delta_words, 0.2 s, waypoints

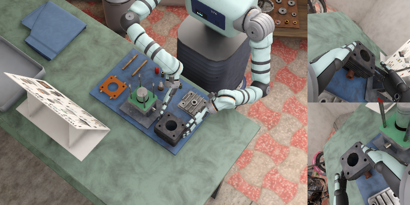R 73 1601 829, 54 29 -79, -72 65 -25, 29, tips 47 87 62, 23 124 77, 4 133 80. L 93 1617 832, -94 18 28, 19 -41 89, 28, tips 47 -87 62, 22 -124 77, 4 -132 81. Base. Camera 1719, -2 87 48, 100 2 0

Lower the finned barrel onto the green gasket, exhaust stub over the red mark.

R right 10 near 7 ccw 1 close 13t501500500i500496505m499496505 L left 9 away 6 cw 1 tipleft 1 close 13t500500500i501502504m500505506 B500500500
